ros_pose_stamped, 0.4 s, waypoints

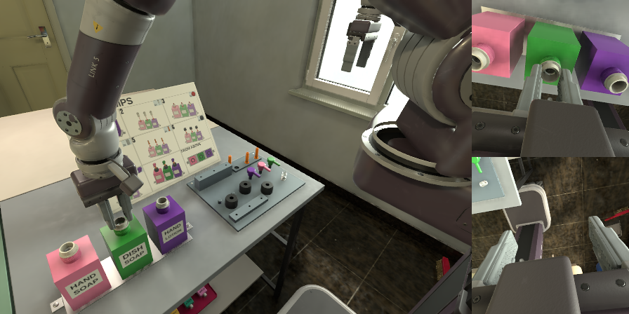R 349 -274 362, 0 -1 -100, 0 -100 1, 94. L 429 469 140, 0 1 -100, -1 -100 -1, 24. Base. Camera 35 536 519, 59 -59 -55, -68 -73 5
right_pose: {position: {x: 0.3486, y: -0.2744, z: 0.3618}, orientation: {x: 1.000, y: 0.000, z: 0.000, w: 0.003}}
right_gripper: {position: 0.0940}
left_pose: {position: {x: 0.4294, y: 0.4686, z: 0.1400}, orientation: {x: -1.000, y: 0.005, z: 0.001, w: 0.004}}
left_gripper: {position: 0.0235}
base: {forward: 0.0000, left: 0.0000, turn_left: 0.000}

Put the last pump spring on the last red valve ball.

right_pose: {position: {x: 0.3485, y: -0.2742, z: 0.3619}, orientation: {x: 1.000, y: 0.000, z: 0.000, w: 0.002}}
left_pose: {position: {x: 0.4241, y: 0.4084, z: 0.1630}, orientation: {x: -1.000, y: 0.005, z: 0.001, w: 0.004}}
left_gripper: {position: 0.0305}
base: {forward: -0.0002, left: 0.0000, turn_left: 0.000}
